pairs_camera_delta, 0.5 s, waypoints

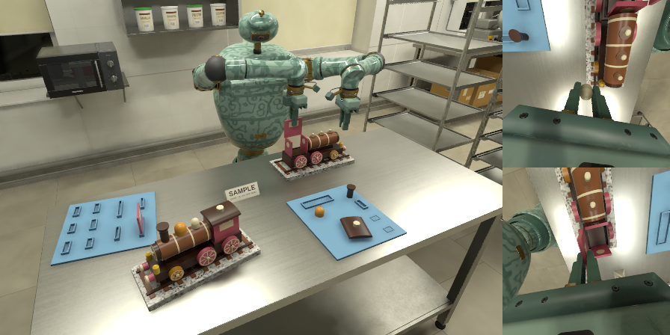R 169 -182 1292, 1 85 52, 41 47 -78, 5. L 365 -165 1270, 2 85 52, -17 -51 84, 21. Base. Camera 719, -1 -85 -52

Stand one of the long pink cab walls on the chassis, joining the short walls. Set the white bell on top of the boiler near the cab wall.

R: position x=+2 y=+46 z=+29 rotation rx=+0.1 ry=+0.0 rz=-0.1 grip=-5 | L: position x=+0 y=+0 z=+0 grip=-4 | base forward=+0 left=+0 turn_left=+0.0
